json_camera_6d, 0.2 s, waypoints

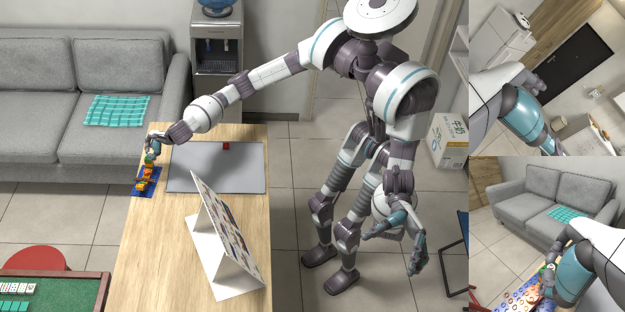R -379 -3 2201, -44 76 48, -37 -64 68, 2, tips 24 41 132, 27 71 135, 9 56 79. L 412 253 1328, -71 59 -40, -70 -49 52, 119, tips 21 14 152, 30 -130 154, 6 -130 154. Base. Camera 1616, 0 -73 -68
{"right": {"position": [-0.379, -0.003, 2.201], "rotation": [-0.817, -0.124, -0.563, -0.370, -0.638, 0.676], "gripper": 0.002, "thumb": [0.024, 0.041, 0.132], "index": [0.027, 0.071, 0.135], "middle": [0.009, 0.056, 0.079]}, "left": {"position": [0.412, 0.253, 1.328], "rotation": [-0.109, -0.645, -0.756, -0.700, -0.490, 0.519], "gripper": 0.119, "thumb": [0.021, 0.014, 0.152], "index": [0.030, -0.130, 0.154], "middle": [0.006, -0.130, 0.154]}, "base": [0.000, 0.000, 0.000]}

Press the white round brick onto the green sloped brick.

{"right": {"position": [-0.379, -0.003, 2.201], "rotation": [-0.816, -0.125, -0.565, -0.369, -0.639, 0.675], "gripper": 0.001, "thumb": [0.025, 0.045, 0.131], "index": [0.028, 0.067, 0.134], "middle": [0.009, 0.055, 0.079]}, "left": {"position": [0.412, 0.253, 1.328], "rotation": [-0.109, -0.645, -0.756, -0.700, -0.491, 0.519], "gripper": 0.119, "thumb": [0.021, 0.013, 0.152], "index": [0.030, -0.130, 0.154], "middle": [0.006, -0.130, 0.154]}, "base": [0.000, 0.000, 0.000]}
